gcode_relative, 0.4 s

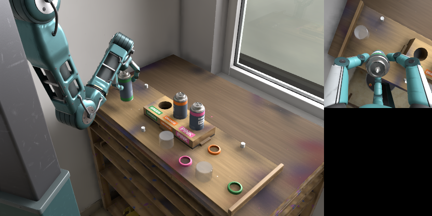R 492 12 133, 32 0 -95, -53 -83 -18, 47, tips 0 -32 152, 27 16 152, -28 16 152. Base. Camera -454 -481 769, 76 27 -59, 32 -95 -2

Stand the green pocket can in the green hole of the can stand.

G91 G1 X-1.4 Y-92.6 Z17.6 A-0.1 B0.4 C-8.5 S32.6
